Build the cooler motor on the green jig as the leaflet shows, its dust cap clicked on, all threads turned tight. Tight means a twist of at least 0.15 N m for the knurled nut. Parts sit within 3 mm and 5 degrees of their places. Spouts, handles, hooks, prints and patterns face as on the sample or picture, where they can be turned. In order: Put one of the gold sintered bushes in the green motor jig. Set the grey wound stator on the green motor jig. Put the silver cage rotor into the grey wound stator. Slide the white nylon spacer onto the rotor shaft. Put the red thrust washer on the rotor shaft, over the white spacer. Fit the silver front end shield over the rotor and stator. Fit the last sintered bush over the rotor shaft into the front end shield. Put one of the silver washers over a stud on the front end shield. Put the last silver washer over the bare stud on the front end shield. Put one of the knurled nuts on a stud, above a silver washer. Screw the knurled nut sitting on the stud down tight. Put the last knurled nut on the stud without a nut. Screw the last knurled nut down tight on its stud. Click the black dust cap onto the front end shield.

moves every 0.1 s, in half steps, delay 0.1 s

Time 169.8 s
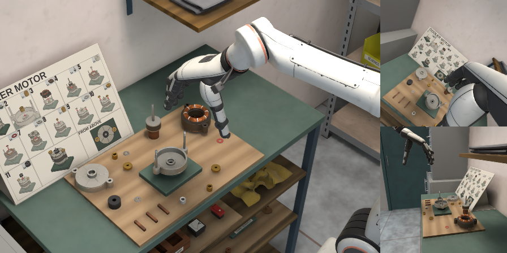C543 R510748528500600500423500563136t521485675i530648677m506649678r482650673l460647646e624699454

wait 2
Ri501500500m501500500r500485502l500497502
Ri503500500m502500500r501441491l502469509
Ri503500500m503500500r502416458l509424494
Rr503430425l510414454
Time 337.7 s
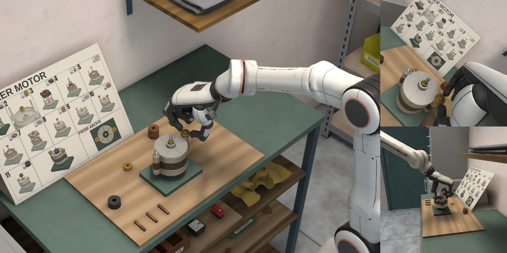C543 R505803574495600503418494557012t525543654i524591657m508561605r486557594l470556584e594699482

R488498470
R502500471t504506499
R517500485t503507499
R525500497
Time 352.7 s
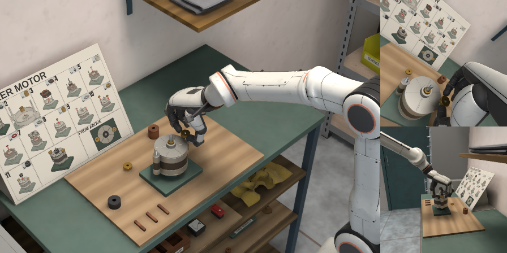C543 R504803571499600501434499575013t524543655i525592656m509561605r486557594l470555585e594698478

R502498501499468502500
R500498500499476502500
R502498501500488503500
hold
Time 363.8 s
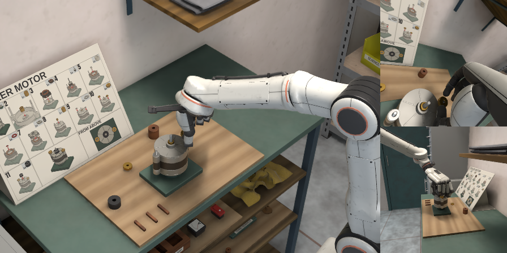C543 R504801570500600502495498600013t524542654i525591657m509562605r486557592l469555584e589699479

R488454498500498500500r500501501
R472444496500494500500
R454454497500490500500
R440478496500486500500
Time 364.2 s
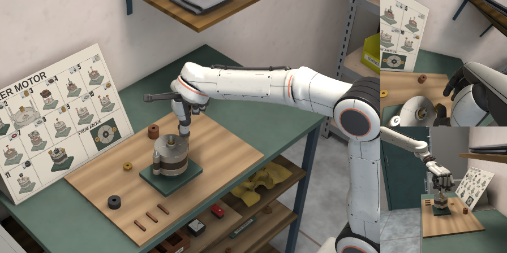C543 R500791570499600502492498600013t524542654i525591657m509562605r486557593l470555584e590699478

R433504495500484500500
R430520495500484500500
R428532494500484500500
R430544495500484503500
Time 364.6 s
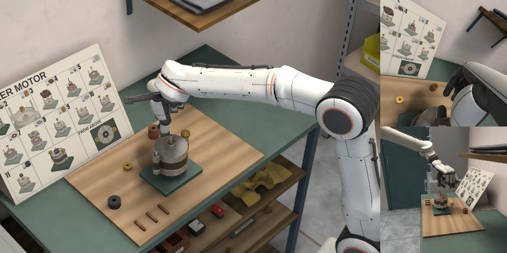C543 R485792569501600502481498598013t524542654i525591657m509562605r486557594l470555584e582701482

R435554495500484503500
R444558494500486503500
R450568496500488503500
R454580497500490503500
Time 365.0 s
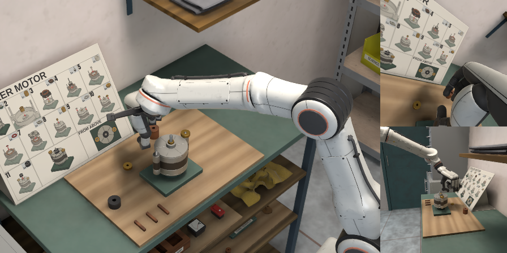C543 R471804568501600502470498595013t524542654i525591657m509562605r486557594l470555584e571706487

R464584497500492503500
R480574497500494503500
R491554498
R498536499
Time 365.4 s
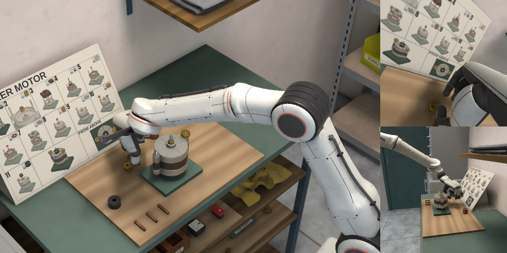C543 R464821568500600501465499594013t524542654i525591657m509562605r486557594l470555584e562712491

R503518500
R503510500
R502504501
hold
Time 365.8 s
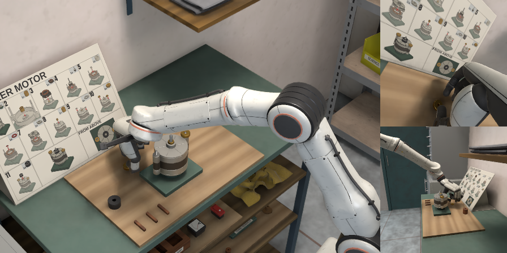C543 R463825568500600502465498594013t524542654i525591657m509562605r486557594l470555584e560714492

hold
R503500500
R504506495
R503514492
R502518494
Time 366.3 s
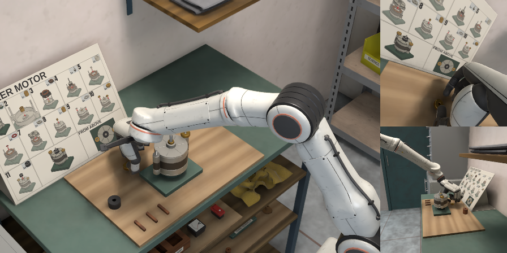C543 R463826567499600502465498594013t524542654i525591657m509562605r486557594l470555584e560714492

R502518497
R503512500
R503508500
R503504500
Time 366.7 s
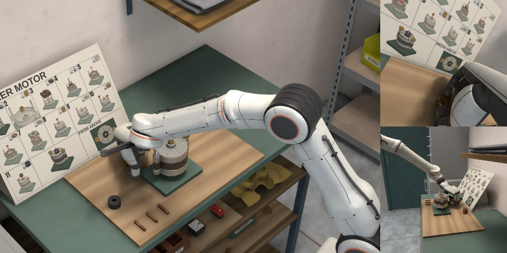C543 R464831567500600502465498594013t524542654i525591657m509562605r486557594l470555584e559715492

R503502500
hold
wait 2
Rt500505500i500495500
hold
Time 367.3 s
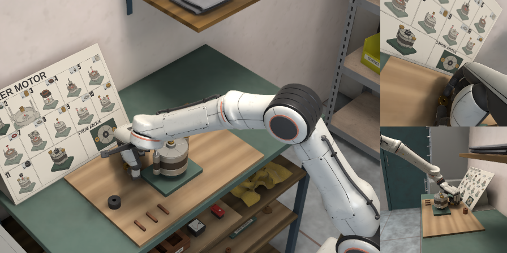C543 R464831567499600502465498594013t524542654i525591657m509562605r486557594l470555584e559715492

Ri500495500
Rt500499500i500499499
Rt501502499i501496498m500500498r500500498l501500498
Rt501505497i501494496m500499495r500500496l501501496
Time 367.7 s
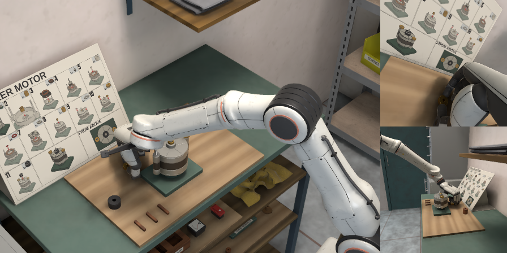C543 R464831567499600502465498594009t524544655i525588657m509562605r486557593l470555584e559715492

Rt501507497i501493497r500500496
Rt501507497i501493497m500500495r500500496l501501496
Ri501493498m500500495r499500496l501501497
Rr499500496l501501497
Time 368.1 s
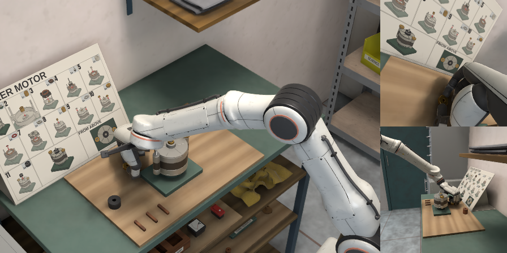C543 R464831567500600502465498594007t524546654i525586656m509562599r486557588l470557580e559715492

Rm500500496r500501496l500501497
R501494498m500500496r500501496l500501497
R501488498
R502478501m500501496r500501496l500501497
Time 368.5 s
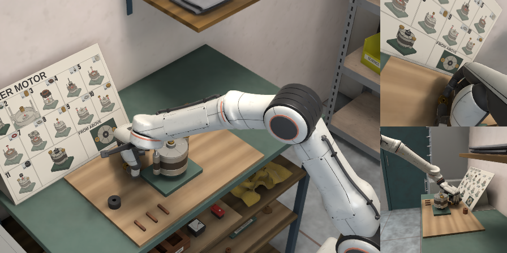C543 R464831567500600502465498594007t524546654i525586656m509562593r486558583l470558576e559715492

R502468501
R503452500500496500500
R505434497500492500500m500502498r499502499l500501499
R511420496500486500500
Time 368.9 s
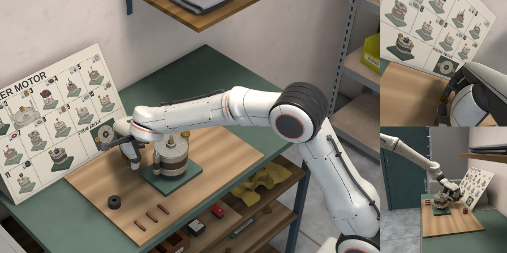C543 R464823566499600502463498593007t524546654i525586656m509563590r486559580l469559573e561713491

R516412492500476500500
R519418489498468499500
R520432488497464500500
R520450491497466500500
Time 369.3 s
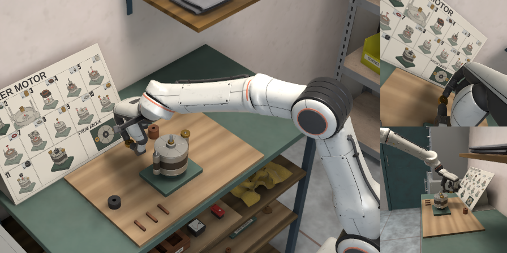C543 R467805565499600502445498584008t524546654i525586656m509565589r486560580l469560573e571706487

R520462491499468502500
R517468491499468502500
R517474491498470499500
R520476491498468499500
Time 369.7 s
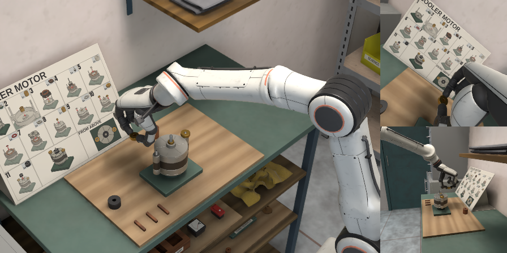C543 R470797563499600502426498568008t524546654i525586656m509565589r486560580l469560573e579703485

R520478488497466500500
R521478489499466502500
R520480488499464502500
R520484488497464500500
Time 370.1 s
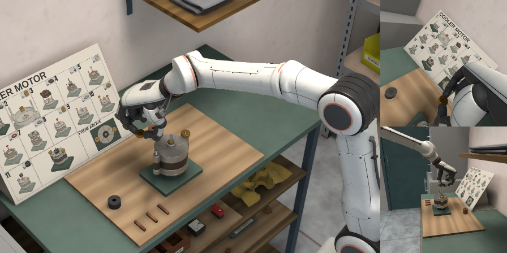C543 R474792560498600502412498547008t524546654i525586656m509565589r486560580l469560573e584701484

R521486489497464500500
R521490489497464500500
R521492489497462500500
R521498486496462499500
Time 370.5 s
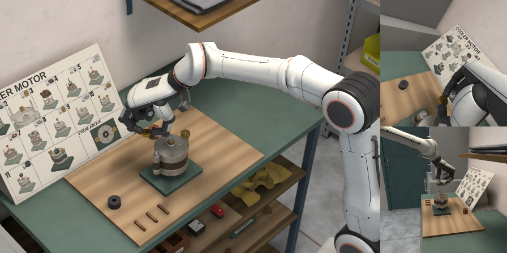C543 R478789558498600502402497520008t524546654i525586656m509565589r486560580l469560573e586701485

R523500487497464498500
R520502491498468499500
R517506491497472500500
R515510491496478499500
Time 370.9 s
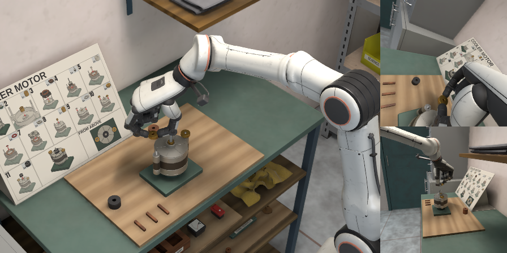C543 R482789555498600501400498494008t524546654i525586656m509565589r486560580l469560573e585702488

R512512494498484499500
R507510498498490499500
R504508498
R504506498498498499500
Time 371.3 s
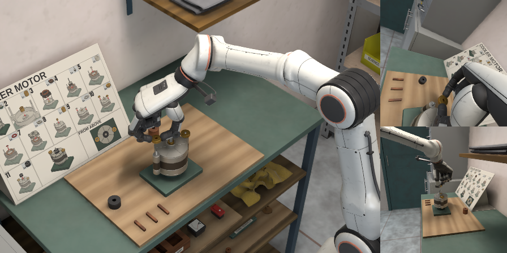C543 R484792554498600500402498483008t524546654i525586656m509565589r486560580l469560573e584703490

hold
R501498498
hold
hold
R501510493502500504500
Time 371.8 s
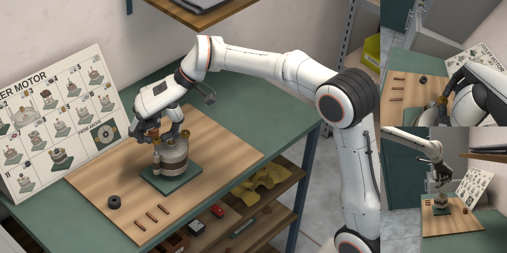C543 R484793554498600499402498482008t524546654i525586656m509565589r486560580l469560573e584703491

R502522488503500510500
R502524491
R501518498
R500512500
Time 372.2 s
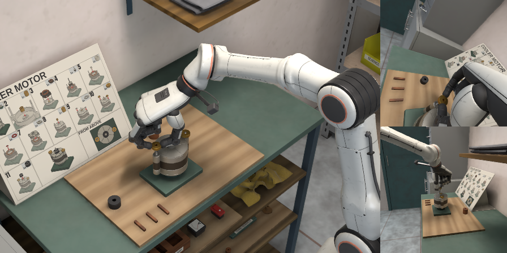C543 R483797553494600500402494482008t524546654i525586656m509565589r486560580l469560573e585702490

hold
R503500500
R504498498
R504500498
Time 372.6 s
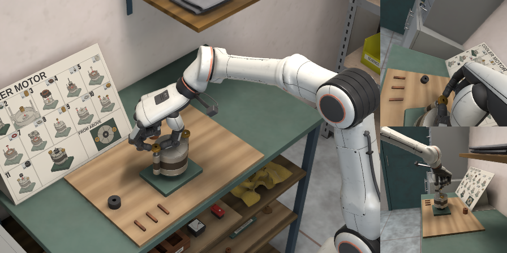C543 R483799553494600500402494482008t524546654i525586656m509565589r486560580l469560573e584703491

R502500497
hold
R500498497
R500498500
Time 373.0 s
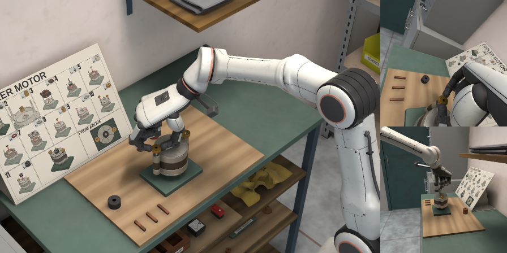C543 R484799553494600500402494482008t524546654i525586656m509565589r486560580l469560573e584703490

R502500501
R503504500
R501506498
R501506498
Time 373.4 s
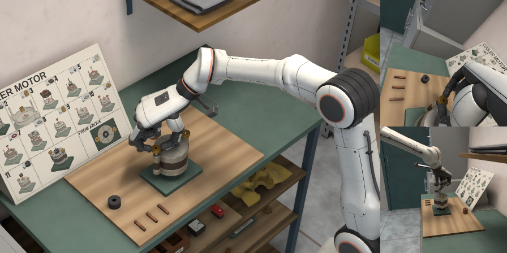C543 R483800553494600500402494482008t524546654i525586656m509565589r486560580l469560573e584703491

R503506500
R503504500
hold
R501500498
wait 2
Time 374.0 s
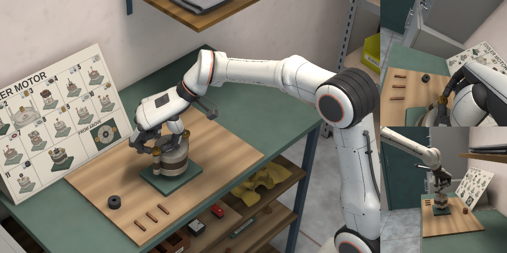C543 R483801553494600500402494482008t524546654i525586656m509565589r486560580l469560573e584703491

R503500500502514501500
R503500500502530501500
R504498498500536500500
R504498498500536500500
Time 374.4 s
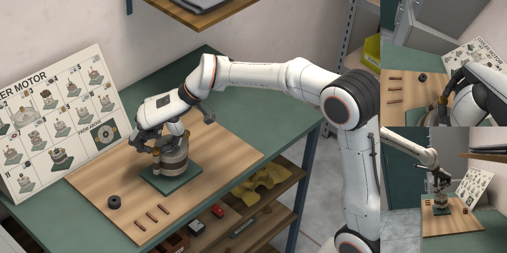C543 R484801553494600501400494497008t524546653i525586656m509565589r486560580l469560573e585702488

R502500497502536501500
R502500497503536500500
R504500498503536500500
R502500497503536500500
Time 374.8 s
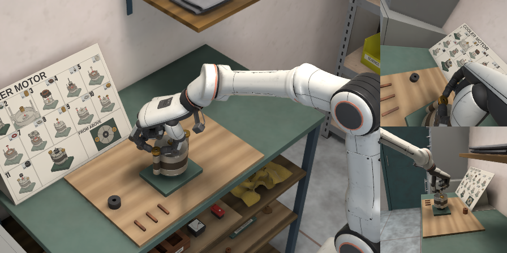C543 R484801553495600502402494520008t524546653i525586656m509565589r486560580l469560573e589700482

R502500497501536498500
R502498497500536500500
R502500497502532501500
R502500497503532500500
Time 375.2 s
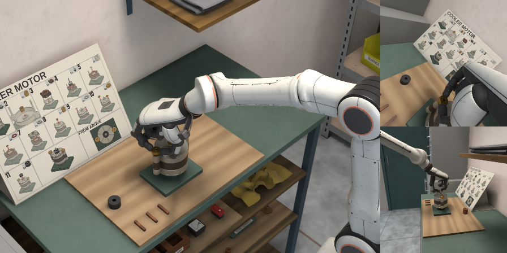C543 R484801553496600503412495546008t524546653i525586656m509565589r486560580l469560573e592698478

R501498496501530498500
R500498497501530498500
R501498498503524500500
R501498498503514500500
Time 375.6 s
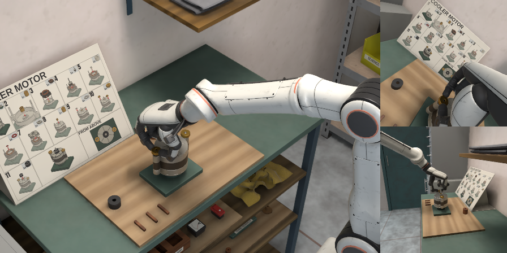C543 R485801552496600504426494567008t523546654i525586656m509565589r486560580l469560573e592698476

hold
hold
Rt502505499i501495497r500501499
Rt501502500i501498499
Rt500499500i500501500r500499500
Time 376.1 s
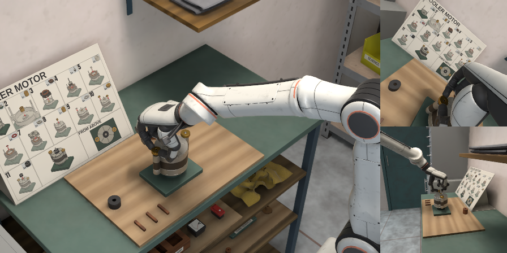C543 R485801552496600505429494570008t523546654i525586656m509565589r486560580l469560572e592698475

Rt500499500r500499500
Rt500498500i499502500
Rt501498500
Ri500502500
Ri500502500m500499502r500500502l500499501
Rm500499507r500497504l501497504
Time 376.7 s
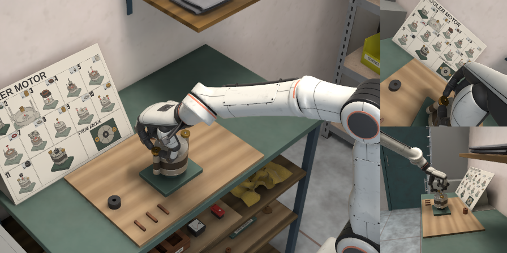C543 R484801552497600505429494570013t524543654i525589657m509565589r486560580l469560572e592698475

Rm500499508r500498508l502496506
Rm499500508r500499506l500499506
Rt501501501m499500508r500500504l500499504
Rm500499507r500500503l500500502
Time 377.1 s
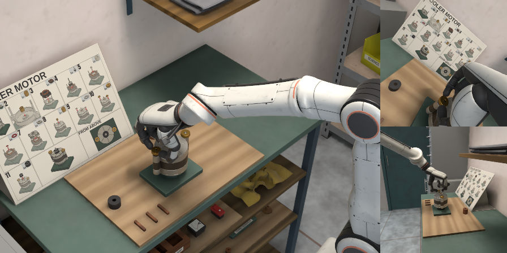C543 R484801552497600505429494570013t524542654i525590657m509563597r486557587l469556578e592698475

R503500500500498500500m500500503r500500503l501500502
R502506501497490498500m500500502r500500503l501500502
R503512502494480498500m500500502r500500503l501500502
R502510504494472501500r500500503l500500502
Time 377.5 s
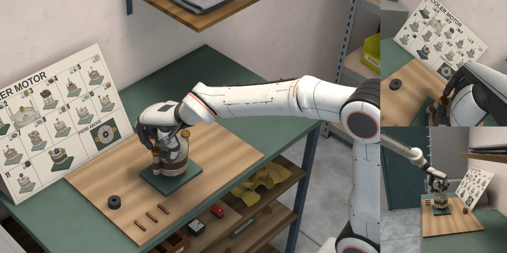C543 R484802552498600505427495568012t525543655i525591657m509563603r486557591l469556581e592698476

R502502501498470503500l500500502
R503498500500470503500m500500501
R503498500502470504500t499500500
R498498493502476504500
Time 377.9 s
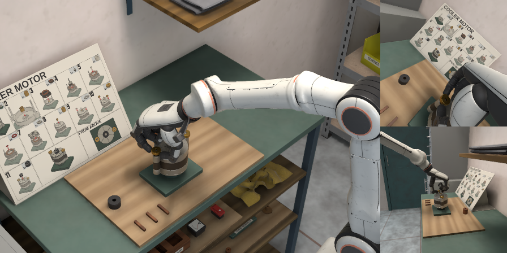C543 R484803552497600502414496550012t525543655i525591657m509562605r486557593l469556584e591699478

R494498482
R501500483
R518498496
R524498514
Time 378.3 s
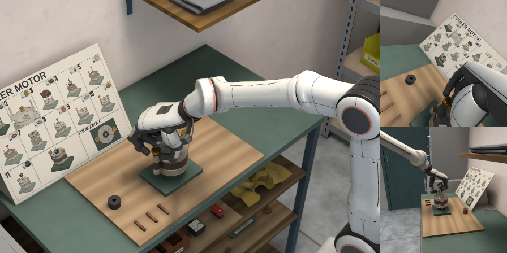C543 R483803550495600503409494540012t524543655i525591657m509562605r486557593l469556584e591699478

R516498528
R503500528
R490500525500500500500i500496498
R480500512t493501499i500496498
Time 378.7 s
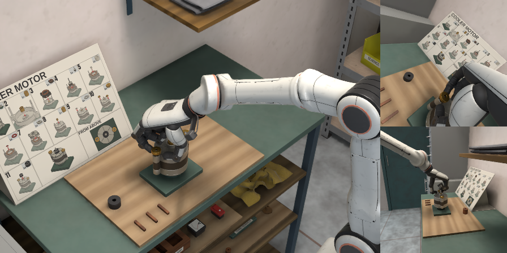C543 R486803553495600502409494541015t530541655i525592657m509562605r486557593l469556584e591699479

R477500497t491504499i500499500
R486500482t491505498
R500500474t493507498
R514500483t497507498
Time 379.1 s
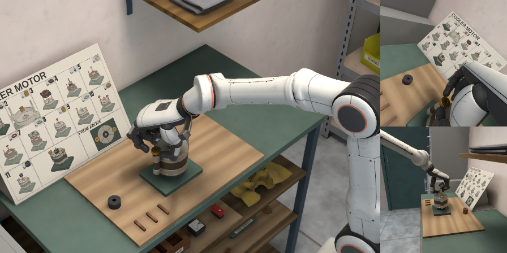C543 R482803552495600502409495541016t523539655i525590657m509562605r486557593l469556584e590699480

R524498499t500505499
R524498514t503500500
R517498526t504498501
R505500529
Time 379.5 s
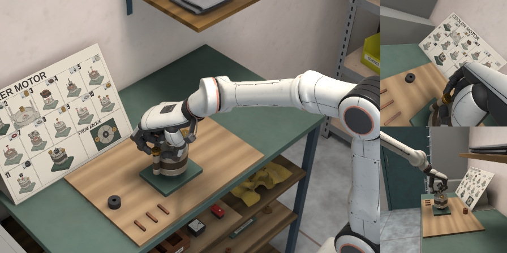C543 R485803551494600503409494541011t521546654i524594658m509562605r486557593l469556584e592698478

R488500521t502498501i500496498
R478500503i500499499
R475500483
R485500470
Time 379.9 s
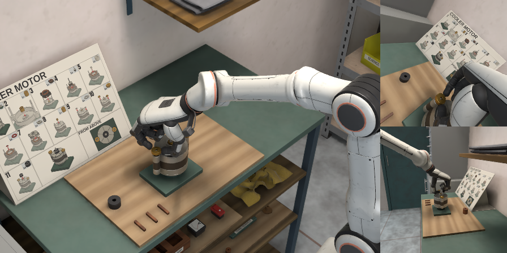C543 R484803556495600502409495541012t524543654i525590656m509562605r486557593l469556584e589699481

R499502466
R511502476t505504500
R523502493t503503500
R524498514t500501499
